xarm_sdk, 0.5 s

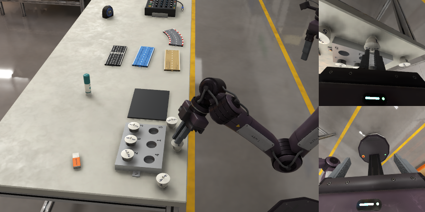R 307 8 256, 0 0 -100, 0 -100 0, 110. L 426 549 54, 19 46 -87, -92 39 0, 12. Camera -151 1139 797, 60 -53 -60, -64 -77 3
right.set_servo_cartesian([307.2, 8.3, 256.1, 179.9, 0.1, 0.0])
right.set_gripper_position(850)
left.set_servo_cartesian([425.7, 549.2, 54.4, 179.8, 30.0, -112.7])
left.set_gripper_position(90)

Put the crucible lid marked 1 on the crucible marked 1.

right.set_servo_cartesian([307.4, 8.3, 256.0, 179.9, 0.0, 0.0])
left.set_servo_cartesian([425.9, 549.0, 64.4, 179.7, 29.7, -112.8])
left.set_gripper_position(339)
